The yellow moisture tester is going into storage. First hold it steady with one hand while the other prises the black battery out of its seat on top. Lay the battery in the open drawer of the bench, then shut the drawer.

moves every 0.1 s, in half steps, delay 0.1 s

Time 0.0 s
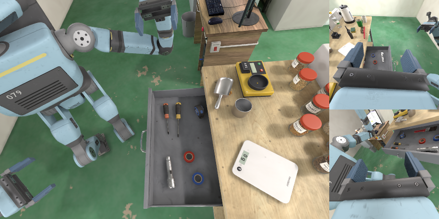C561 R394619266569516570561539431094e285673247 L486572357498523403401514505094e483655438

hold
L511500499500498500500
L528498500502494501500
L550498499502488504500
L568498498503484505500
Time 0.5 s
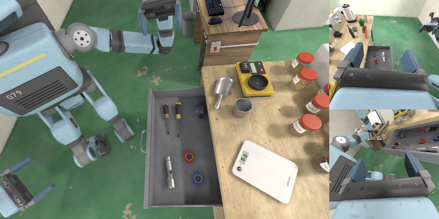C561 R394619266569516570561539431094e285673247 L490572357501524403401513502094e483654439

L588498496503478505500
L602500497504474508500
L611506499505472509500
L615508500504470508500
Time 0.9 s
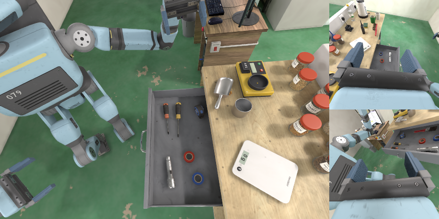C561 R394619266569516570561539431094e285673247 L510572357516527405401508486094e484649442

L617514501507468508500
L616518503507466508500
L613524506505464509500
L609532508505464509500e504474511
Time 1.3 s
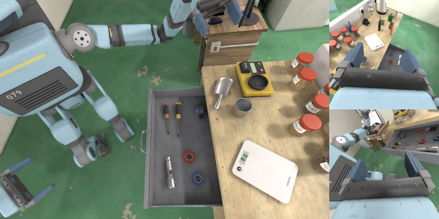C561 R394619266569516570561539431094e285673247 L536575357536533413407503463094e486641446

L608540510505464509500e504476508
L605546510507464511500e505478504
L597554514507462511500e505478504
L590562516505462509500e503486503
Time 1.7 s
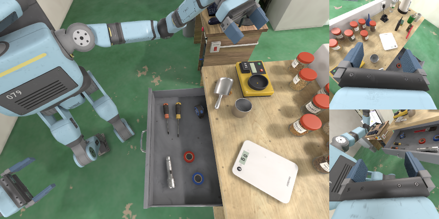C561 R394619266569517570561539431094e285673247 L559584359555541427421498439094e487635448

L586570518505462509500e503494497
L579576520507462511500e503500493
L571584521507464511500
L564590523505464509500
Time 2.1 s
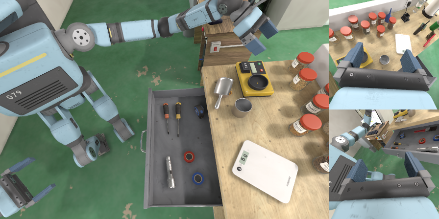C561 R394619266569517570561539431094e285673247 L577600364569549447441496419094e487633448

L555596524505464509500
L547602525507464511500
L541604525507466511500
L533604526505468509500
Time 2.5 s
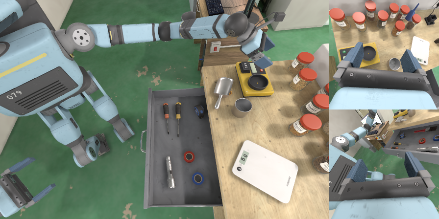C561 R394619266569517570561539431094e285673247 L589622369576556469465496406094e487637445

L524606527505470509500e494534485
L519604528505470509500e493536484
L514596524505474507500e493532487
L509580520503480505500
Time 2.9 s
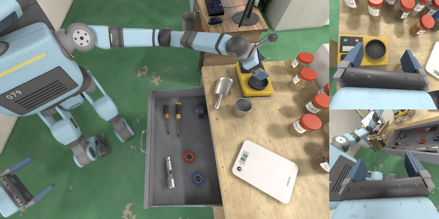C561 R394619266569517570561539431094e285673247 L595645375577563489487498401094e486645442

L505562517503484505500e497510497
L502542510503488503500e502494504
L502522507502494501500e502488507
L500510503e502494504
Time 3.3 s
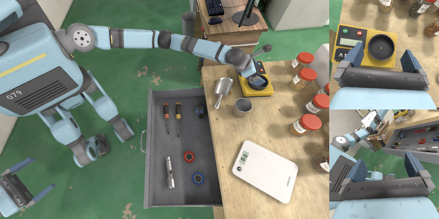C561 R394619266569517570561539431094e285673247 L596657378576565499498500400094e485647442

hold
hold
hold
L500500500500498500500
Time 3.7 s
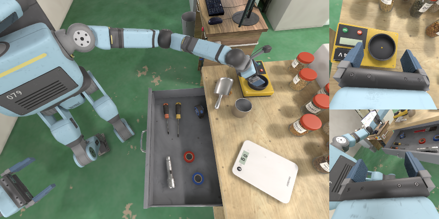C561 R394619266569516570561539431094e285673247 L596658379576565499499500400094e485646442

hold
hold
L502502501
L506512502
L512524502
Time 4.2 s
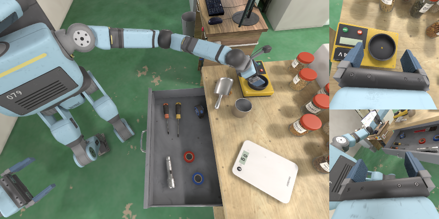C561 R394619266569516570561539431094e285673247 L596658379576565500499500400094e486647442

L516536503
L517542501
L517540501500498500500
L514532501
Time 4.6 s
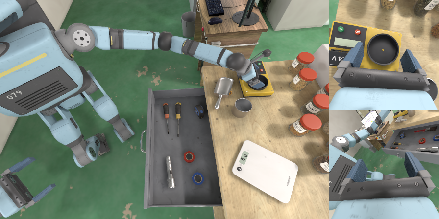C561 R394619266569517570561539431094e285673247 L599665379576565500499500400094e485649439

L516520500
L518514499
L518506499
L517502501e507490488
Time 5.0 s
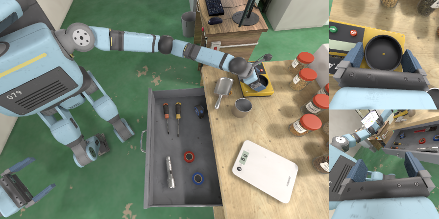C561 R394619266569517570561539431094e285673247 L603671379576565500500500400094e486651435

L510500500
hold
hold
L500498500500500500460
L500498500500500500460
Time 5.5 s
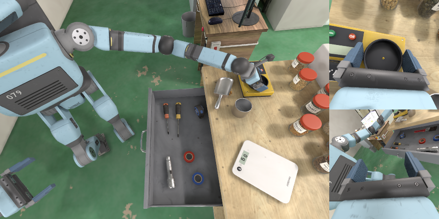C561 R394619266569516570561539431094e285673247 L605671379576565500500500400094e487650433

L500498500500500500460
L500500500500500500460
L502500501500500500490
L502500501500500500490
L502494501500500500490
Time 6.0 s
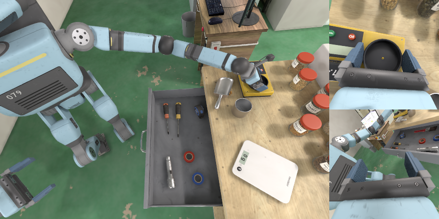C561 R394619266569516570561539431094e285673247 L605671379576565500500500400092e487650433

L502486501
L502472501
L499458502
L496452502
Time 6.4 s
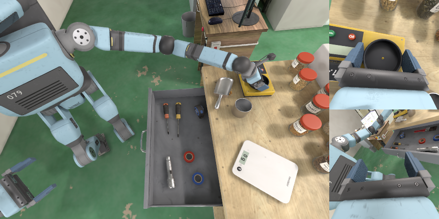C561 R395619266569517570561539431094e285673247 L606669379575566499500498400092e487649433

L493454502506500499500
L494468501
L497482500
hold
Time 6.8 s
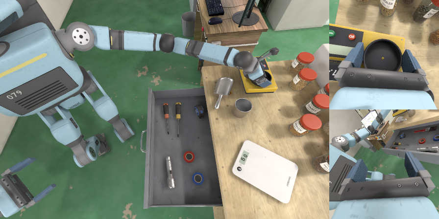C561 R394619266569517570561539431094e285673247 L606663379575566499500499400092e488647434

hold
L494488501506500499500
hold
hold
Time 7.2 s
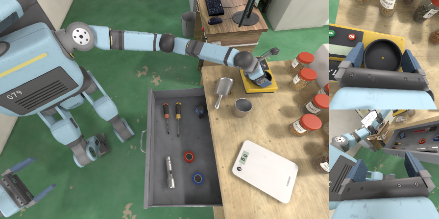C561 R395619266569517570561539431094e285673247 L606663379575566500500499400092e488647434

L496492499506500499500
L496488499
L493474499504502498500
L488458498504506498500
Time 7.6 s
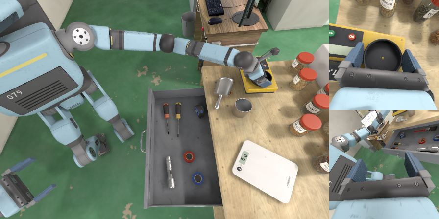C561 R395619266569517570561539431094e285673247 L606662379575566500500500400092e488647434

L476440491506510499500
L465428482506516499500
L447430470504526498500
L429438461503534500500
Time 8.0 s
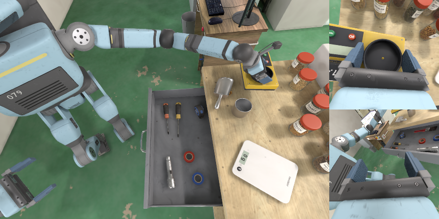C561 R395619266569517570561539431094e285673247 L601651376575566493490500401092e488643438

L418454455503536500500
L415468452504538498500e486478550
L414482451506538499500e485482544
L414488451506538499500e487478541
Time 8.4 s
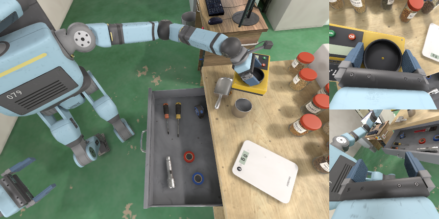C561 R394619266569517570561539431094e285673247 L583643366570566472463500407092e486638449

L411492451504538498500e487478538
L411494451504538498500e487484533
L410494453504538498500e489490527
R499500502500500500479 L408496455503538497500e488496524
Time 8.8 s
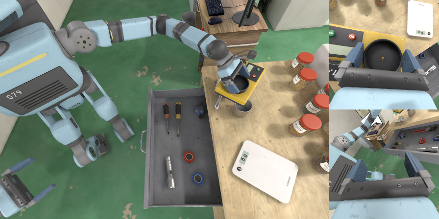C561 R394619266569517570561539431094e285673247 L565644354558566453438500422092e483634457

R501502511505500504500 L405496455503536497500e490504515
R507506523509502508500 L405494455503536497500e492508509
R516514531514502511500 L404494456501538498500e494506508
R528520533519502515500 L403496458501538498500e496504505
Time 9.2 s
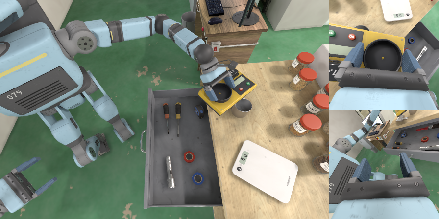C561 R396620270569516571559545433073e285674248 L544644344543566439418500443092e481636460

R542528534525502520500 L403496458503536497500e499498504
R552534531528502523500 L402498460503536497500e501500498
R560538528529502521500 L402494460503538497500e503502497
R564540523528504523500 L399496460501538496500e504502495
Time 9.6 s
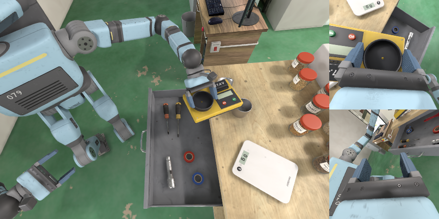C561 R407627277567513573549566443073e291677251 L523645335523567429405499468092e480637460

R566540520530504524500 L399494460501538496500e506502492
R566542520530504524500 L399496463500536497500e507512482
R569544517528504523500 L399496463500536497500e508518478
R570542515528502523500 L396496463500538497500
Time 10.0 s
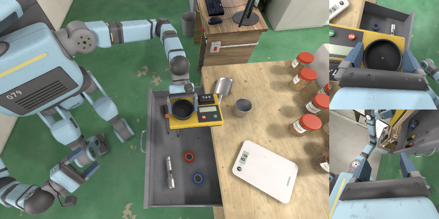C561 R422637281567508574534585459073e301679256 L501646326502567425400498496092e482639456

R571542514530502524500 L396494463500538497500
R571544514530504524500 L398496464500536497500
R570544512528504523500 L399496465498536496500
R569542510527504521500 L401494467498536496500
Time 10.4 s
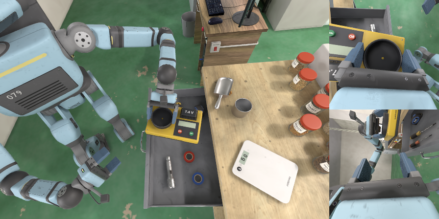C561 R438647284567504574517596480073e313680263 L479647317480567429403498525092e484647447

R562536509523504519500 L413494471497532497500
R551530507520502516500 L428494475497526497500
R536522506516502513500 L445494482498518496500
R525514504509502508500 L463494488498512496500
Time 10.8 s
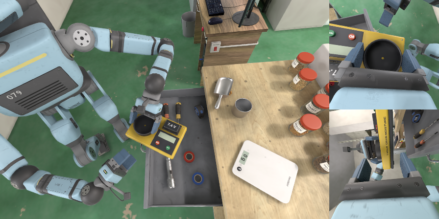C561 R452655286568500573503600497073e323679269 L461647311464567435411498546092e484655434

R512506502505502504500 L481494495497506497500
hold
hold
L500492503497500495500
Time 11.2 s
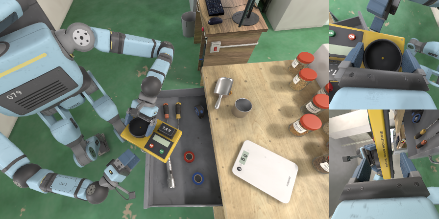C561 R454656286569500572500600500073e326679270 L457647310461566436413497550092e484657431

L499492502495500493500
hold
L500494503495500496500
hold
